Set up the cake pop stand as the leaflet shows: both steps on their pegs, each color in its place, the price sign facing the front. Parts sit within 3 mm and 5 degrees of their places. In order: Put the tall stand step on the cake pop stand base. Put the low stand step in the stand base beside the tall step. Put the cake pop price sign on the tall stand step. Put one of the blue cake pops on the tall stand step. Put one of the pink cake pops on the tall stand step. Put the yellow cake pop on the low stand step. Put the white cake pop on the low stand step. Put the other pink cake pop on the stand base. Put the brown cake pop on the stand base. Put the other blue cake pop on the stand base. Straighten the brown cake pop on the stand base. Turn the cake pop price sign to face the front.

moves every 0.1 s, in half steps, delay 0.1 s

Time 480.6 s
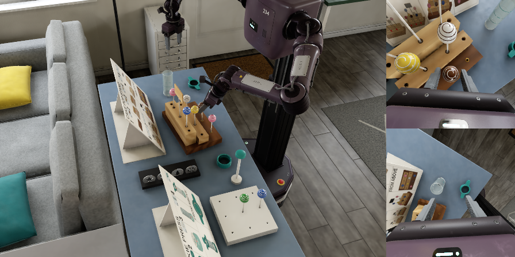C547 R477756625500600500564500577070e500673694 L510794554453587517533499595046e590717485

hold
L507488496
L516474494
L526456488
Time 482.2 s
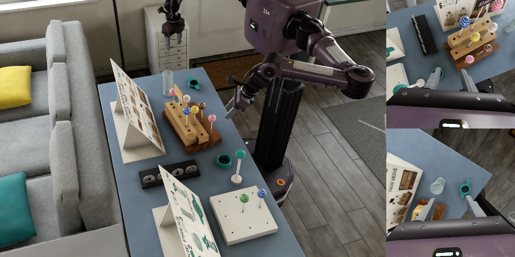C547 R477756625500600500564500577070e500673694 L536760509452588506513500599046e637696482

L546498407499488498500
L544498408499488498500
L544500408499488498500
L546504410499490498500e531498518
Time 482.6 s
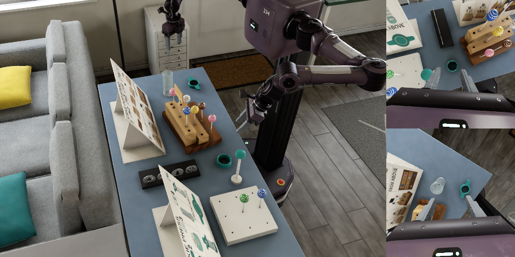C547 R477755625500600500564500577070e500673694 L545760488453588502504500600046e651693489

L546510410498490501500e524500519
L544520411498488501500e519502513
L544528414500488500500e507498508
L541536413499488498500
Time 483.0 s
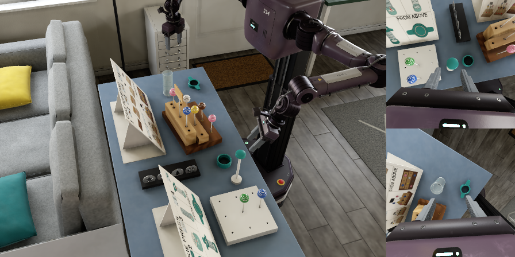C547 R477755625500600500564500577070e500673694 L555763468453588498496500600046e658692493

L540542418497488500500
L538544419498488501500
L541546422498488501500
L536542429497490500500
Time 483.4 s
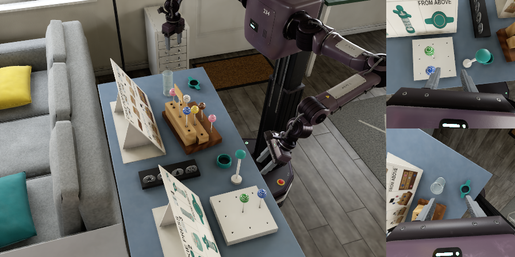C547 R477756625500600500564500577070e500673693 L564773449453588493487501599046e658691493

L533538437499490498500
L523526456
L516514476498496501500
L508504491
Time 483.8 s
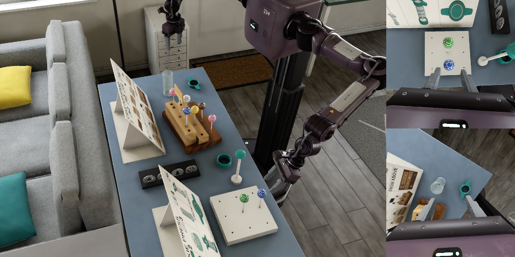C547 R477755625500600500564500577070e500673694 L570781436454588491482501598046e655692491

hold
hold
L500498503
hold
hold
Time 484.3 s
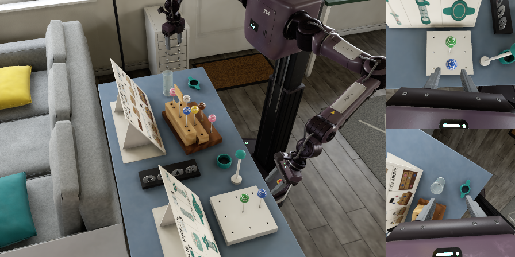C547 R477755625500600500564500577070e500673694 L570781436453588490481502598046e655692491

L498498504
L497498505
hold
hold
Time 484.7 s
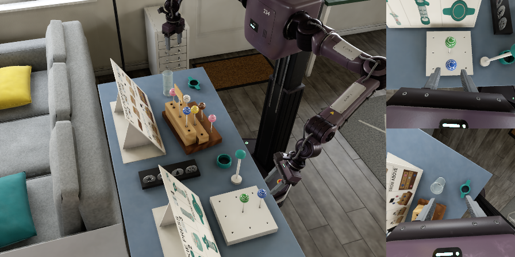C547 R477755625500600500564500577070e500673694 L570782436453588490481502598046e654692491

hold
L497504503
L491512502499500498500
L486524502
L482536500
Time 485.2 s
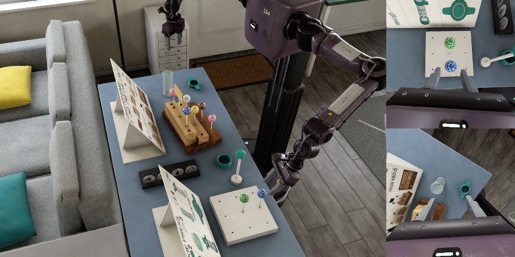C547 R477755625500600500564500577070e500673694 L568784436454588489481502598046e653693490

L479540497
L479538497
L486528499
L493518501
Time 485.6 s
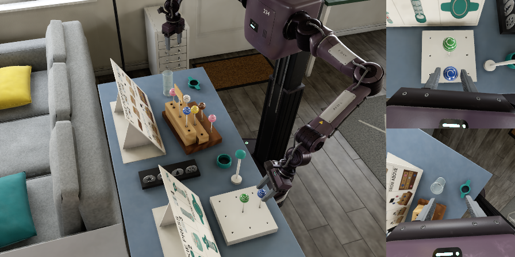C547 R477756625500600500564500577070e500673694 L563793435454588490481502598046e647695486

L497506503
hold
hold
L500498503500500500497
L500498503500500500496
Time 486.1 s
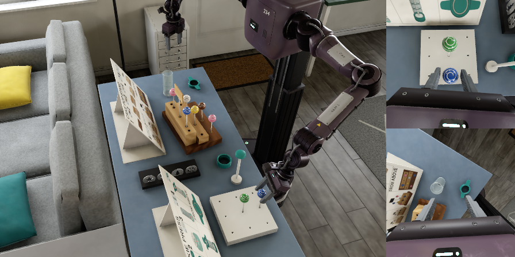C547 R477755625500600500564500577070e500673694 L563794435454588489481502598046e646696486

hold
hold
hold
L503496503500500500497
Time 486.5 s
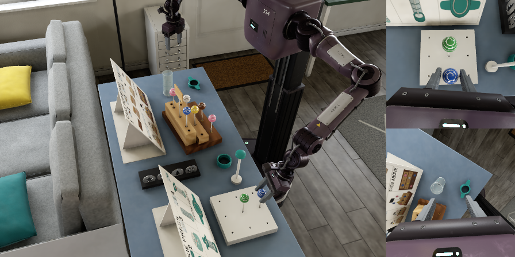C547 R477755625500600500564500577070e500673694 L563795435454588489481502598042e645696485

hold
L500498503500500500497
hold
L501498502499500498497
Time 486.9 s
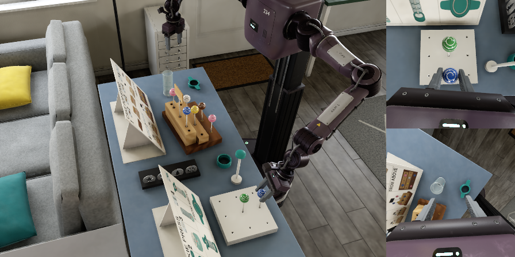C547 R477755625500600500564500577070e500673694 L563794435454588490481502598036e646696486

hold
hold
L500498503500500500497
hold
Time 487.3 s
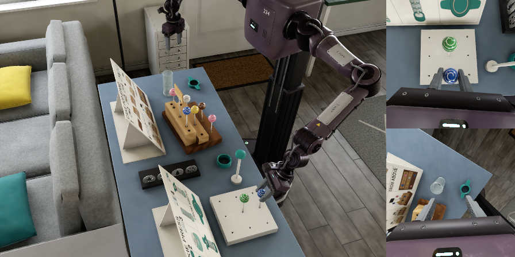C547 R477755625500600500564500577070e500673694 L563794435455588489481502598033e645696485

hold
hold
L504492502501500504500
L508482501502500509497
L508462501502500506496
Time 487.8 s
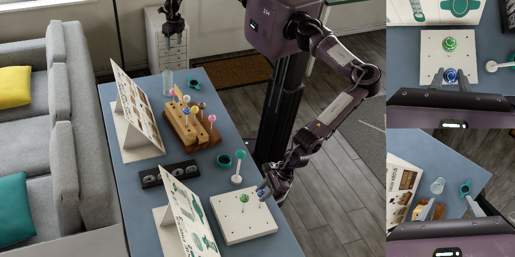C547 R477756625500600500564500577070e500673694 L563794435454588490481501598031e646696486

L508446503
L527444516500502500500
L550450530500506500500
L553458557500510500500e558484539
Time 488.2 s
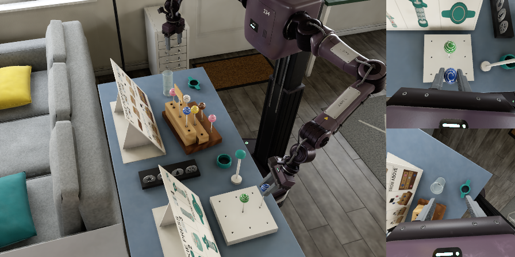C547 R477755625500600500564500577070e500673694 L566784435451587491482500598028e652693489

L540466582500512500500
L514478594500512500500
L489490600500510497500
L469496601502510499500
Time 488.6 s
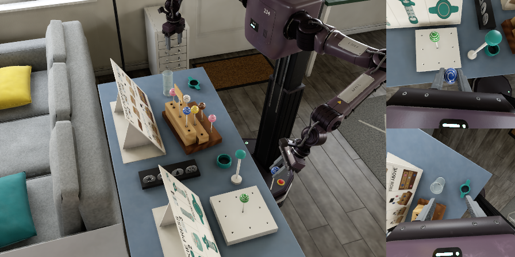C547 R478755625500600500564500577070e500673694 L574777451451587495490500599028e664689498

L462498600500510500500
L461498598500508500500e499504498
L464498598500508500500e495508494
L464498598500510500500e485508486
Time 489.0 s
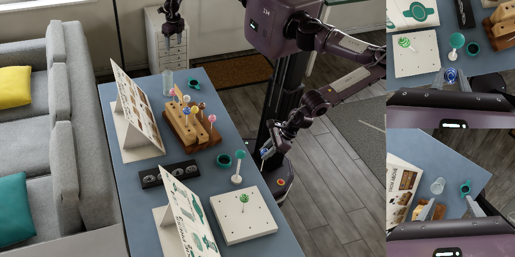C547 R477756625500600500564500577070e500673693 L566777473451587498496500600028e666688500

L461498598500510500500e483508480
L460498597501508502500
L460498597503508500500
L458498595500510500500
